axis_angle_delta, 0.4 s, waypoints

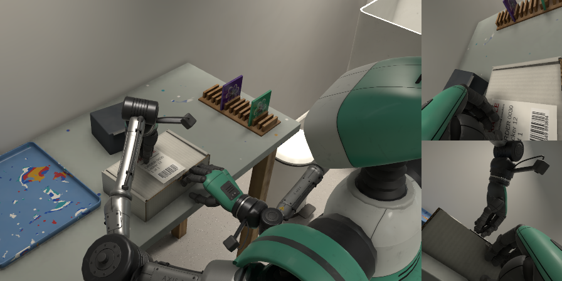R 462 -30 890, 81 4 -59, 59 2 81, 20, tips 15 29 124, 21 64 125, 5 64 125, -12 65 121, -27 67 109. L 583 1 937, -1 9 -100, -67 74 7, 10, tips 15 -36 125, 21 -63 126, 4 -58 125, -13 -58 122, -28 -60 109. Base. Camera -78 606 1732, 47 -61 -63, -74 -66 8

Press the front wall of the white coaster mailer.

right position: 0.0 0.0 0.0; gripper: 2.1; thumb: 0.0 0.0 0.0; index: 0.0 0.0 0.0; middle: 0.0 0.0 0.0; ring: 0.0 -0.1 0.0
left position: -3.9 -0.2 -0.8; rotation: 0.94 0.17 -0.29 0.6; gripper: 1.0; thumb: 0.0 0.0 0.0; index: 0.1 0.1 0.1; middle: 0.0 0.0 -0.1; ring: 0.0 0.0 0.0; little: 0.0 -0.1 0.0
base: 0.0 0.0 0.0
